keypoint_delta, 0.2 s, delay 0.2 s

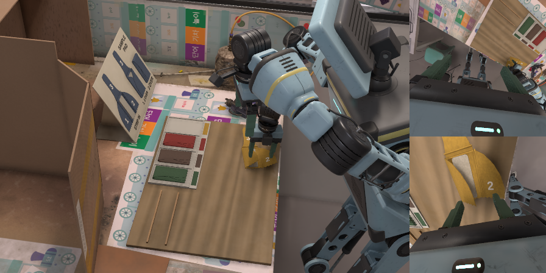R 240 1422 1562, -8 100 -2, 99 8 7, 65. L 124 925 1155, 0 100 0, -16 0 99, 110. Base. Camera 2251, 2 65 76, 100 -3 0

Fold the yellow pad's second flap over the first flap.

R504499501473505497553498503 L500500500 B500500500
